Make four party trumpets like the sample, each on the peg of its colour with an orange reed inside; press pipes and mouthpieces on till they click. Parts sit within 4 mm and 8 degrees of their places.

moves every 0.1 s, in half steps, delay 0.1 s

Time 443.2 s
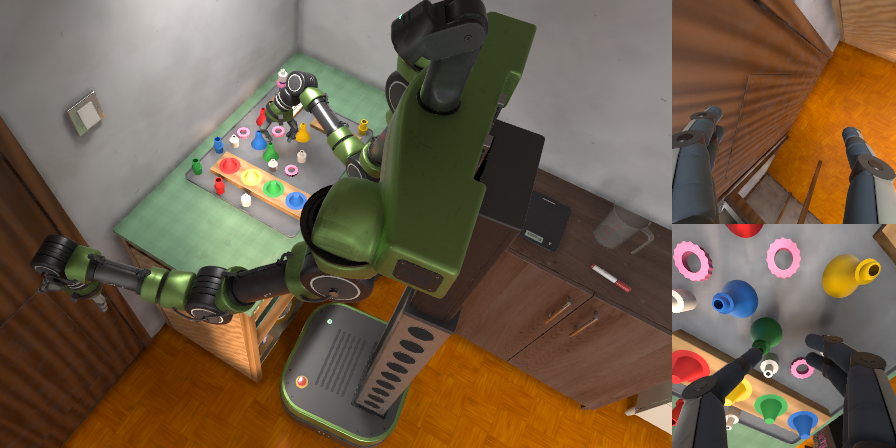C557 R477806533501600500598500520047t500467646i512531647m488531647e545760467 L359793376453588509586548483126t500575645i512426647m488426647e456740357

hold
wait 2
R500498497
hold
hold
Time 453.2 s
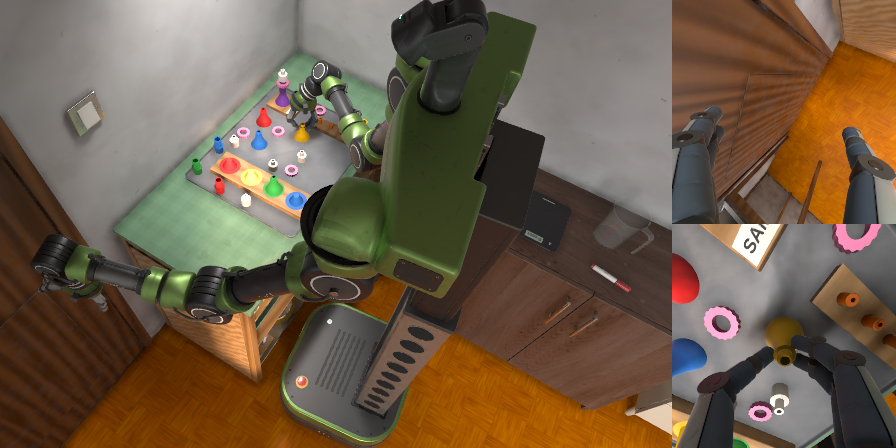C557 R496814555500600500598500520017t500482646i512516647m488515647e546757479 L359793376453588509586548483126t500575645i512426647m488426647e456740357

R474458460t500505498i500496498m500497498
R453454434i500497499m500499499
R436456412t500504499i500498499
R428460399
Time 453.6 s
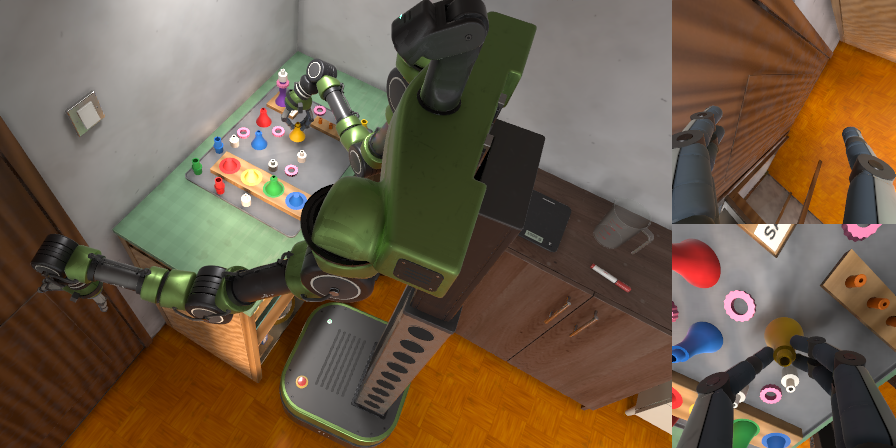C557 R490807548500600500598500520016t500482645i512515647m488515646e546758476 L359793376453588509586548483126t500575645i512426647m488426647e456740357

R423466393m500498499
R423468390i500497499m500497499
R423474390
R423476390t500504499i500496499
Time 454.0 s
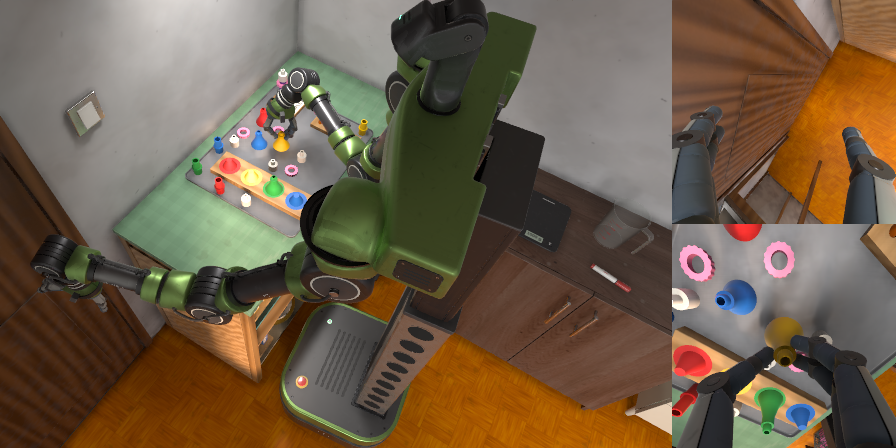C557 R477801530501600500598499520016t500482645i512516647m488515646e546761467 L359793375453588509586548483126t500575645i512426647m488426647e456740357

R422480392
R423484393
R429492401
R441498415
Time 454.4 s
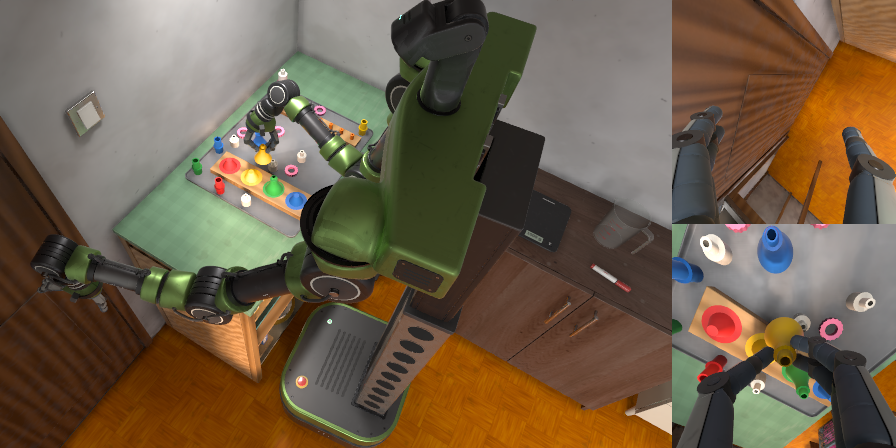C557 R463799512501600500598499520016t500482645i512516647m488515646e545762461 L359793376453588509586548483126t500575645i512426647m488426647e456740357

R458510441
R474518462
R489516482
hold
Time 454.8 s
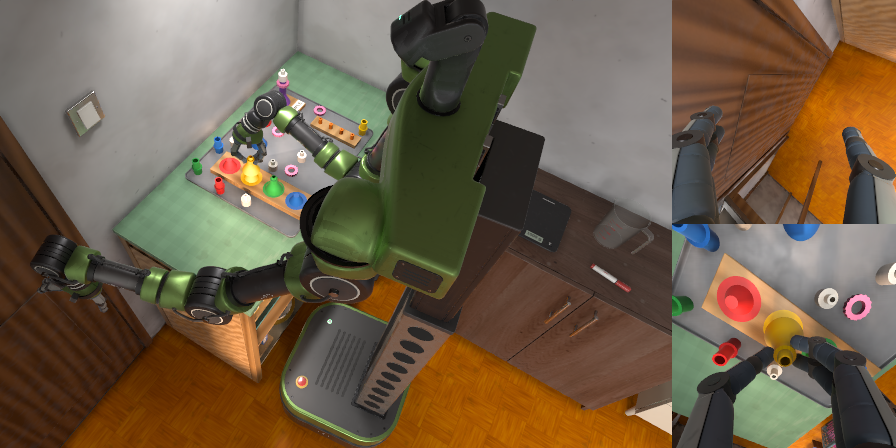C557 R456800502501600500598499520016t500482645i512515647m488515646e543762458 L359793375453588509586548483126t500575645i512426647m488426647e456740357

hold
hold
R506510500
R507520501
R507530501
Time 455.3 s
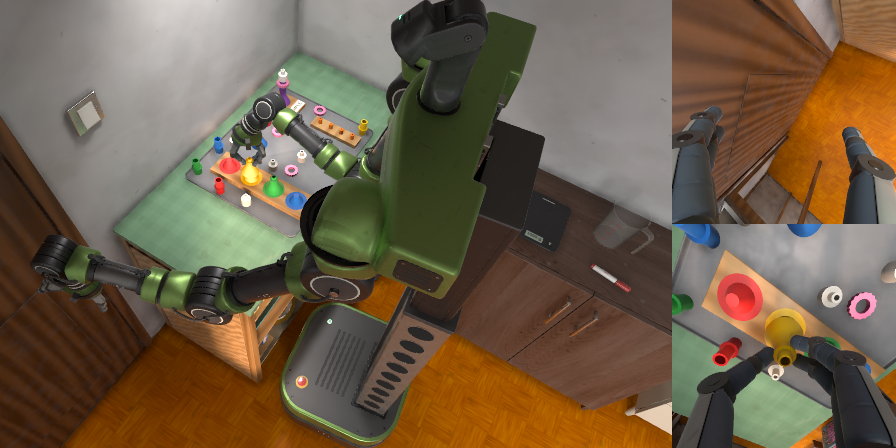C557 R455801501500600500598500520016t500482645i512515647m488515646e543762458 L359793375453588509586548483126t500575645i512426647m488426647e456740357

R504534501
R503532500
R503526500
R501514498502500501500
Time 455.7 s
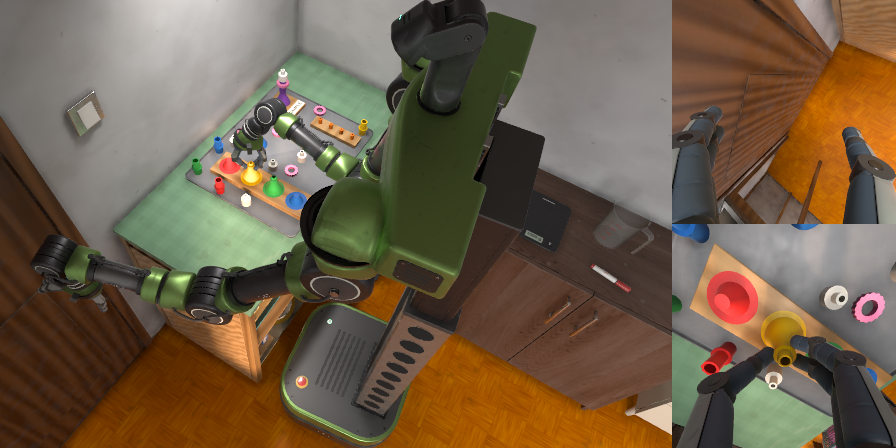C557 R456807502500600500598500520016t500482645i512516647m488515646e545762457 L359793375453588509586548483126t500575645i512426647m488426647e456740357

hold
hold
hold
R502500501t500503499i500497499
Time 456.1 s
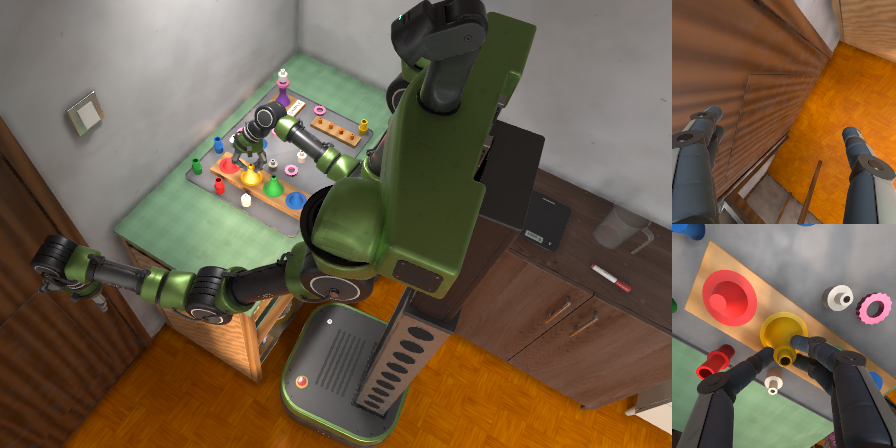C557 R456809501500600500598500520016t500482645i512516647m488515646e545762457 L359793375453588509586548483126t500575645i512426647m488426647e456740357

R502502501t500501500i500499500m500499500
Rt500499500i500501500m500501500
Rt500498500i500502500m500502500
R503496500t500496500i500504500m500504500
R503490500t500496500i500505500m500505500
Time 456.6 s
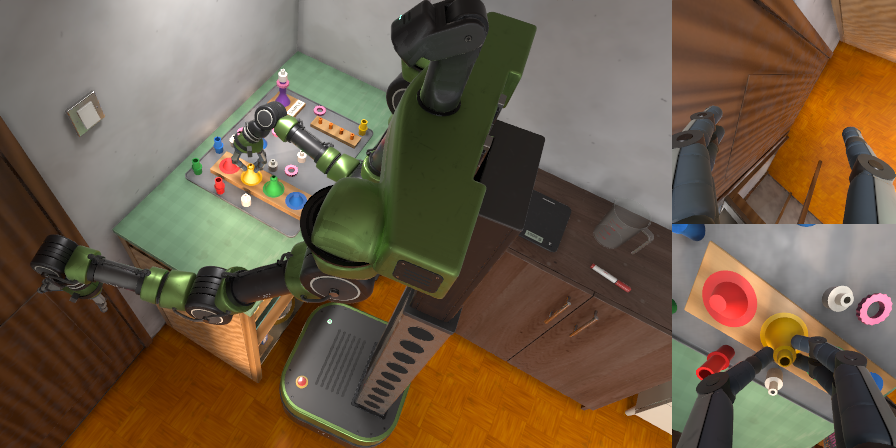C557 R456809502500600500598500520018t500481645i512517647m488516647e545762457 L359793375453588509586548483126t500575645i512426647m488426647e456740357

R503476500t500488500i500513500m500513500
R502466504i500513500m500513500
R503462524500502500500i500510500
R504464548500504500500
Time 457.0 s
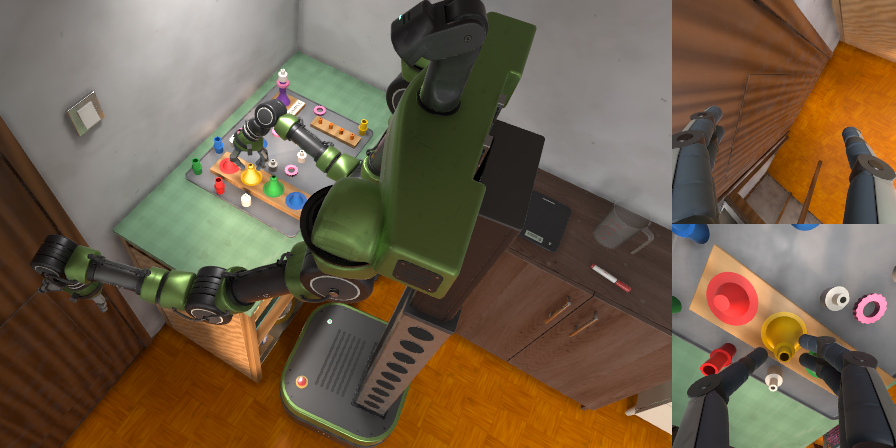C557 R456806502500600500598500520038t500471645i512527647m488526647e545762457 L359793375453588509586548483126t500575645i512426647m488426647e456740357

R505470580500506500500
R507478606500508500500t500499500
R508484620500508500500
R509490626500508500500
